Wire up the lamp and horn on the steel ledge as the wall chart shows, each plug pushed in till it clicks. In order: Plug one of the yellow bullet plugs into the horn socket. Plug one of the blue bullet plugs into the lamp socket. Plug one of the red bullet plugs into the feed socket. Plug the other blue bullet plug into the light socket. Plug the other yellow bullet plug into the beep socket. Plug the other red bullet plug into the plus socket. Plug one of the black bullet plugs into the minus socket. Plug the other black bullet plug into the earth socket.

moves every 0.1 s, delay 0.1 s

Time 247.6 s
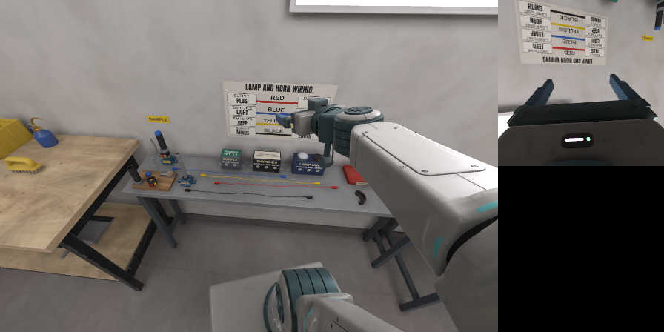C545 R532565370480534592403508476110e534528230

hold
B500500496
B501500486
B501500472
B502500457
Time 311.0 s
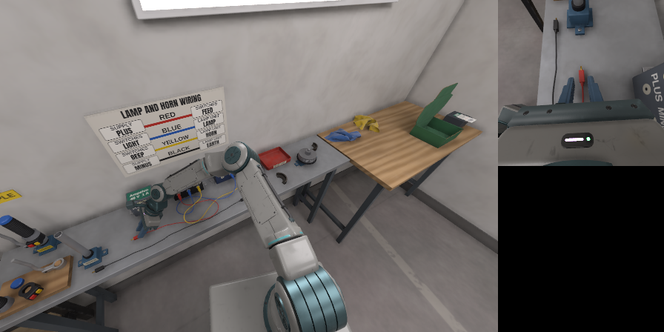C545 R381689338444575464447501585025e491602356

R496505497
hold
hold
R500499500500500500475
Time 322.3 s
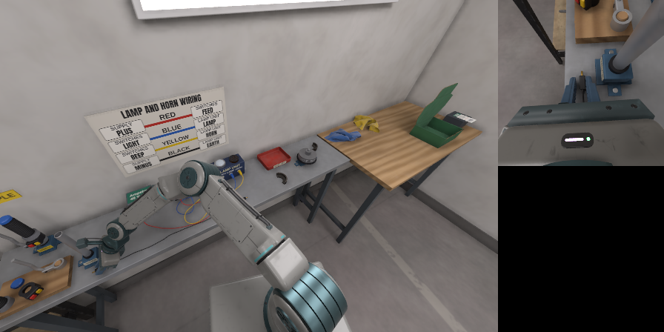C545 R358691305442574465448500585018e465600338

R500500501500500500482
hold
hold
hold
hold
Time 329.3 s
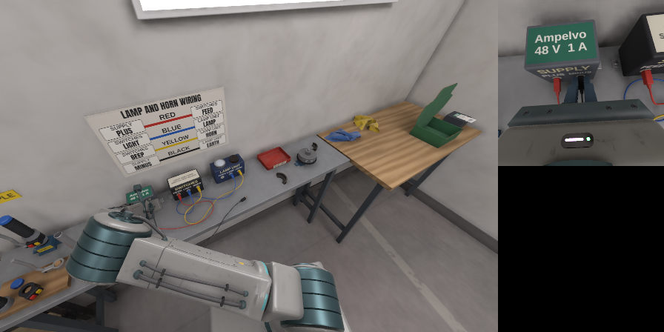C545 R386684368468575558588500548011e442579282

hold
R501499499500500500514
hold
hold
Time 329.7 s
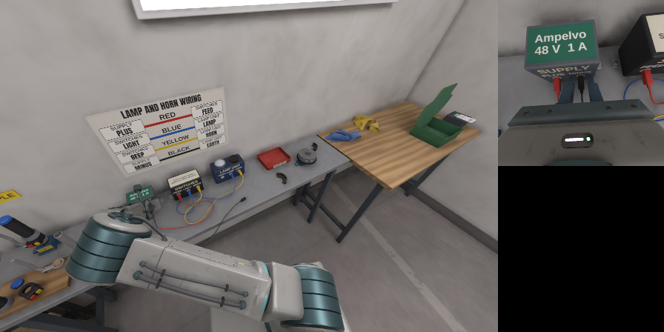C545 R386684368468575558588500548025e442579282

hold
R501499499
R503495496
R507489492500501500500
R516482488500504500500
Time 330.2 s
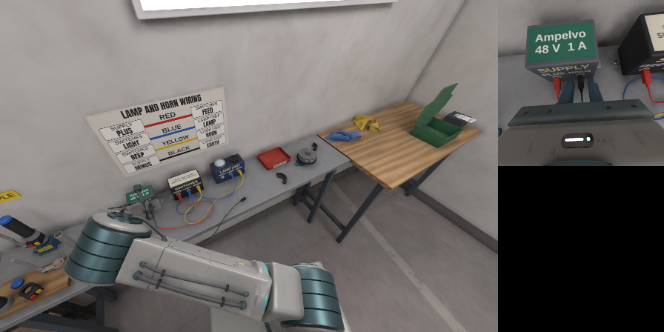C545 R387682367468575558588500548025e443577280

R527478487500507500500
R541476488499513500500
R552478492499518500500
R555483496499520500500
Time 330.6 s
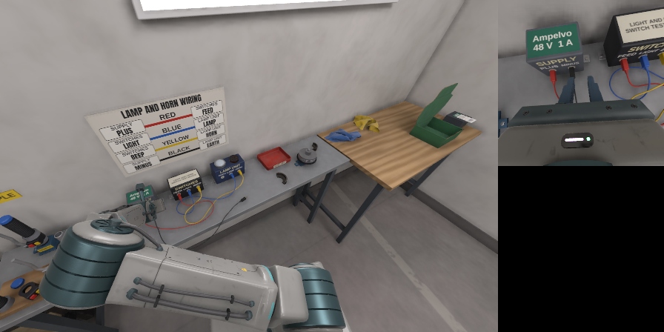C545 R403673362478576562594501533025e445570267

R555488502500521499500
R554493506500521499500
R553495506500521499500
R552496507499521500500e492523482
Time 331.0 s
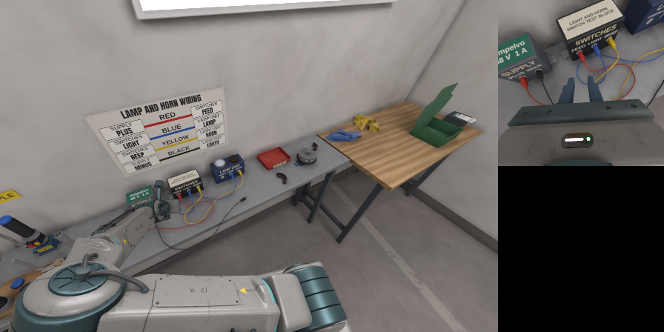C545 R422669363494576565600501508025e444575256

R551498507499521500500e491526487
R550500508500521499500e492523494
R550501508500521499500e492521501
R549502509499521500500e492519508
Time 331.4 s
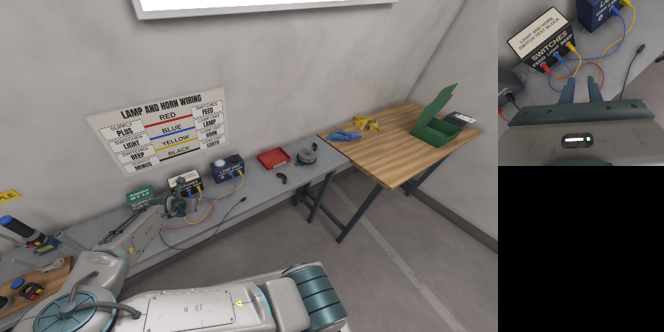C545 R443669366513577563598500479025e441583253

R548504510499520500500e491520512
R547507512499520500500
R546510513500520500500
R545515514500521500500
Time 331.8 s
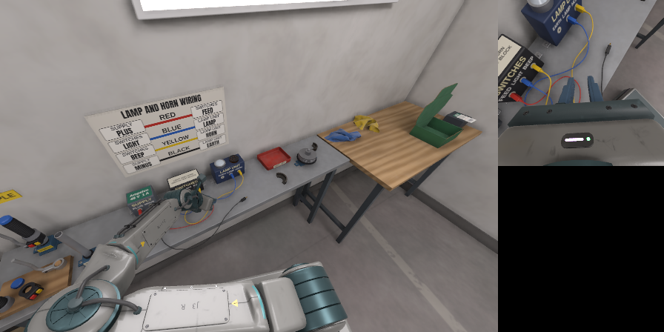C545 R462671371530578555588500452025e438591260

R543519516499520500500
R539522518499519500500
R533523518499516500500e496530536
R523519513500512500500e498525526
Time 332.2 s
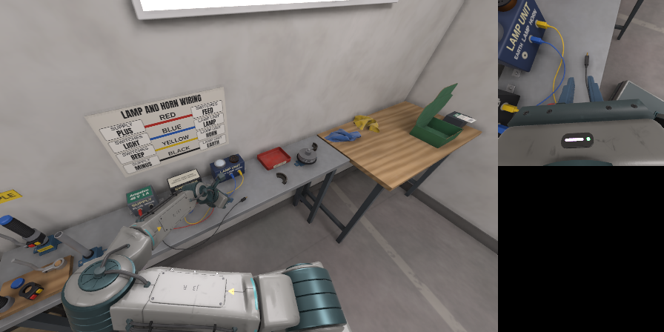C545 R479679378544578544571500429025e435602275

R513512508500507500500
R506506504500503500500
R502502502500501500500
hold
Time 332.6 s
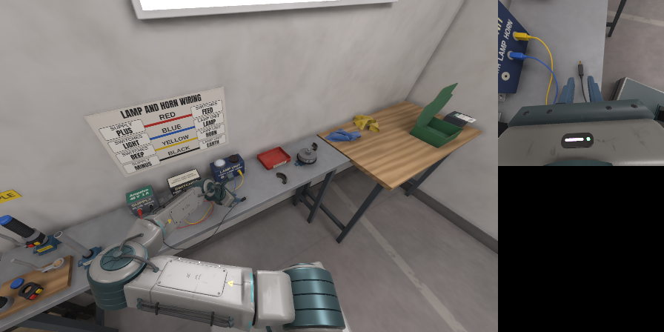C545 R484684381548578540564500423025e435606279

R500500500
hold
hold
R503505502
R506510505500499500500
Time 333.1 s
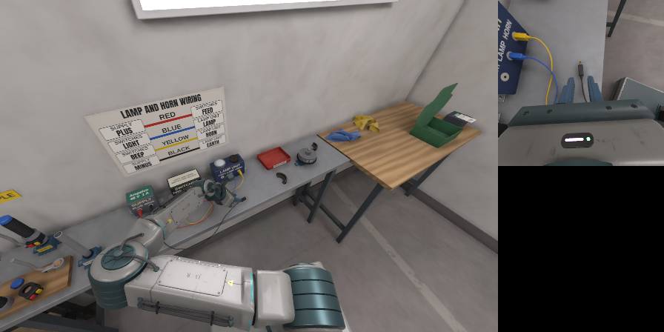C545 R484684381548578540564500423025e435606280

R509516508
R511518509
R510516508
R507511506
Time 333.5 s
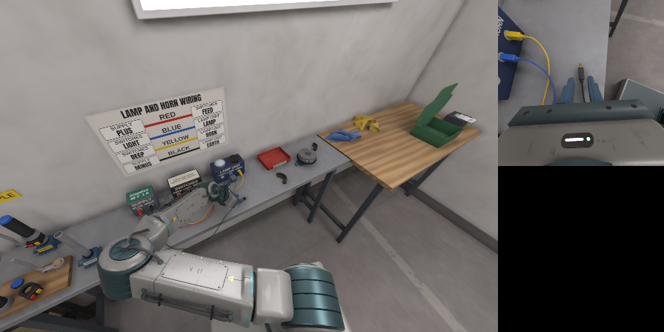C545 R488690384548578540565500424025e436608286

R504505503
R501502500500499500500
hold
R500500499500500500475
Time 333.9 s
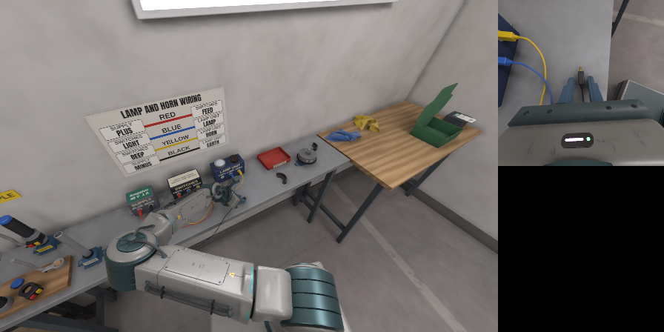C545 R489693385547578540565500424025e436609287

R500500500
hold
hold
hold
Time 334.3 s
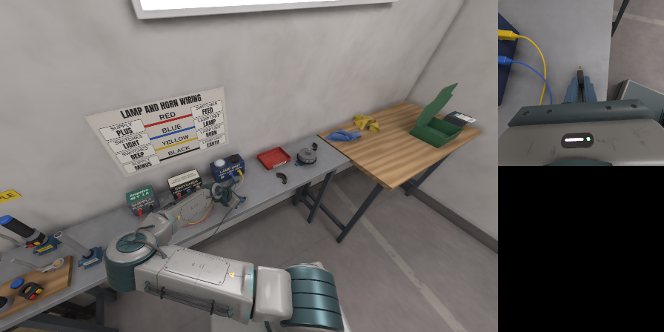C545 R489693385548578540565500424011e436609287

hold
R499493499
R497487499500498500500e499494493
R495481501500493500500e501482495
R493478504500488500500e503471497
R492481507500484500500
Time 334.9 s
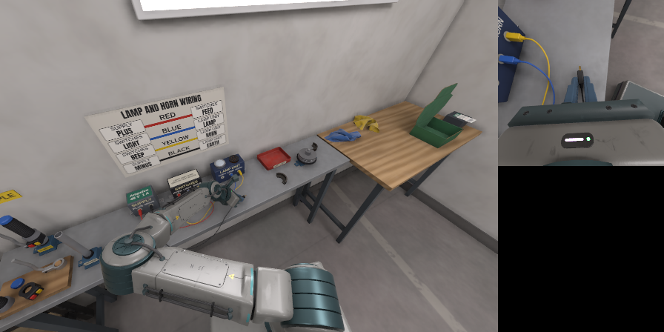C545 R488687385545578543570500428011e436602285

R492486509500482500500
R492490510500480500500
R492490510500480501500
R494492509499481501500
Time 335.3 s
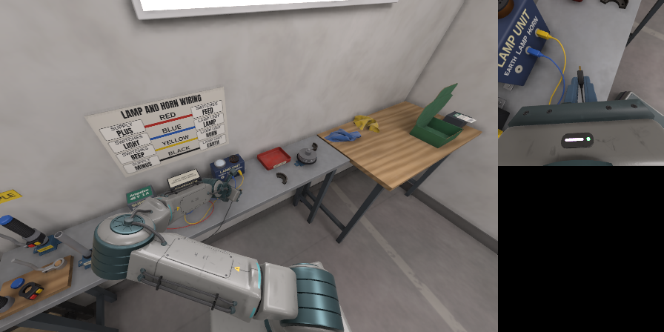C545 R484681389532578554586500449011e444580293

R494493509499482500500e568424558
R493492509500482500500e571441554
R490492510501481500500
R488494509500480501500
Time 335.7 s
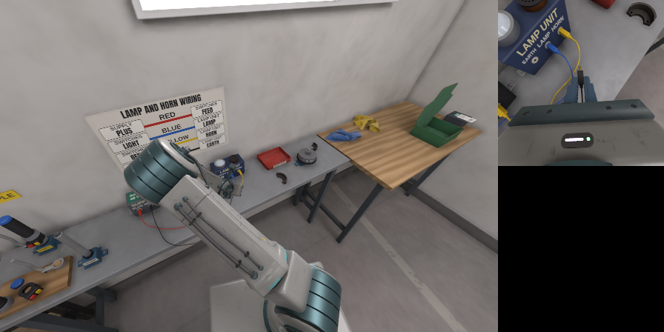C545 R481678392518578560596499472011e470555314

R489498508500479501500
R491499508500479501500
R491501508500480501500
R491504507499480500500
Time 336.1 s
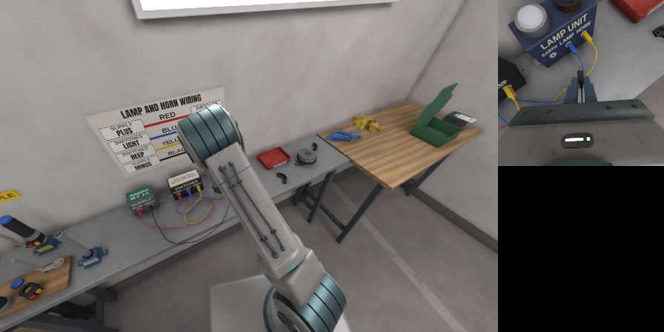C545 R477676396499578563600500501011e486550325

R491505507499480500500
R491506508500480500500
R491507509500480501500
R490510512500481501500
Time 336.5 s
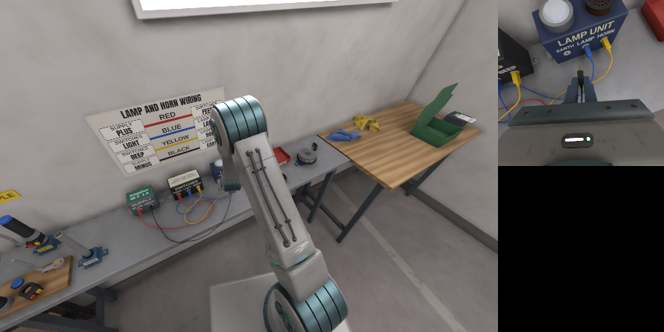C545 R473678400482578561596500529011e499552334

R489512516499483500500
R489512516500488500500
R491510513500494500500
R495506508
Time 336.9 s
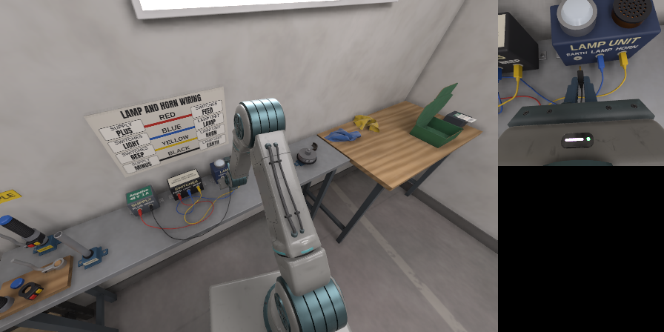C545 R468682405470578555588500548011e506558342

R497502504
hold
R500501500
hold
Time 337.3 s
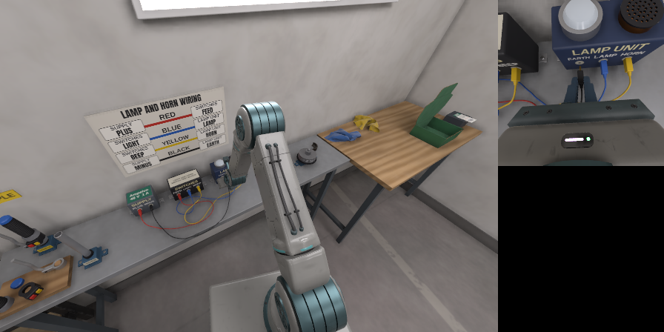C545 R467683407470578555588500548011e506559342

hold
hold
R500499501501500500500
R499500503502499501500
R498500504502499501500
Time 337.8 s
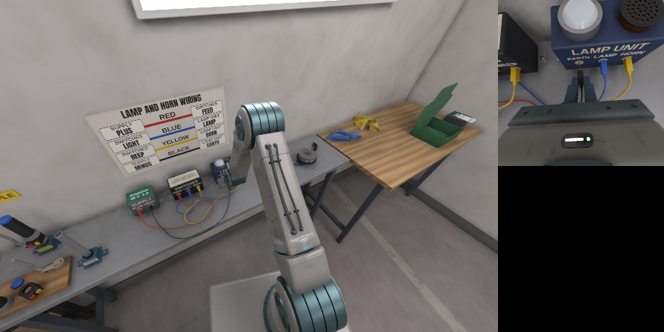C545 R467683407469577556588500548011e506559343

R498500505502499501500
R497499505
R497500505
R495500507
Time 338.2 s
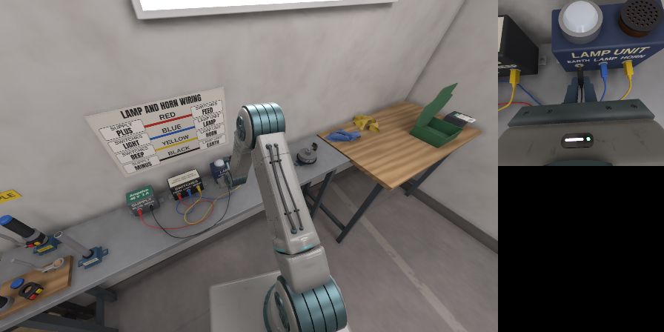C545 R466684409468576557587500549011e506560344

R494500509
R493500511
R493500513
R499501501501500500500
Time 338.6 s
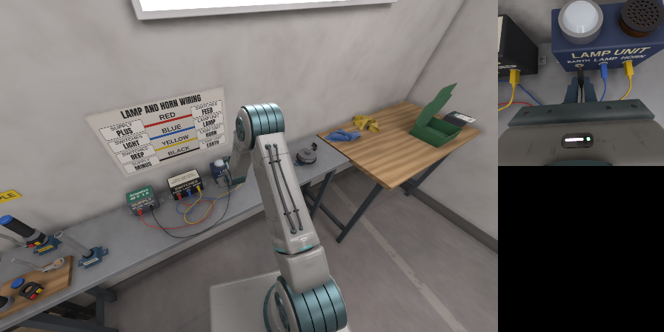C545 R466684409469577555587500549011e505560344

R499500501502500501500
hold
hold
hold
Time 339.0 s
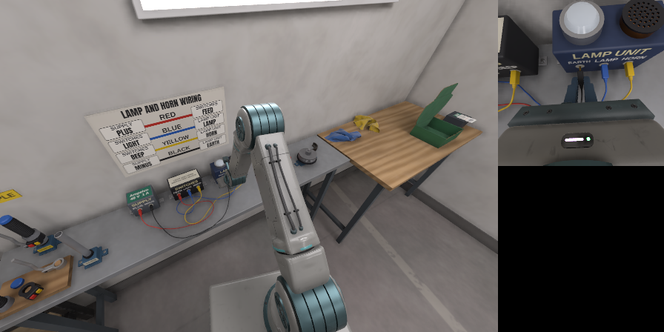C545 R466684409468576557587500549011e506560344

hold
R501499500501500501500
R502499499
hold
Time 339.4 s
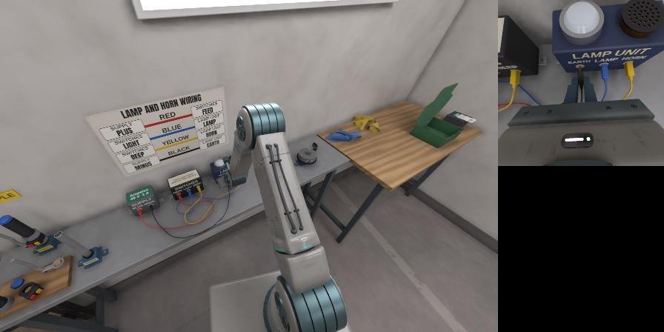C545 R466684409467575557587500550011e507560344

R501499499
hold
R499500499
hold
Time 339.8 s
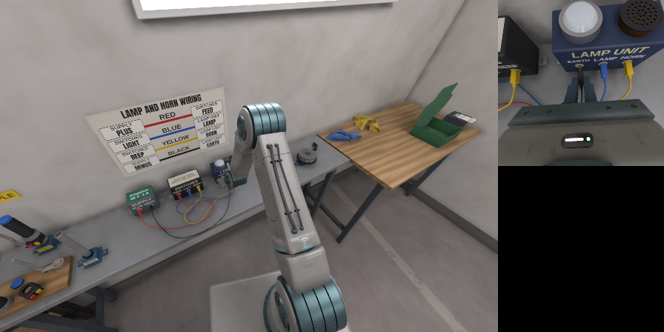C545 R466683408467575557587500549011e506560343

R501500497
R503500495
R503500495
hold
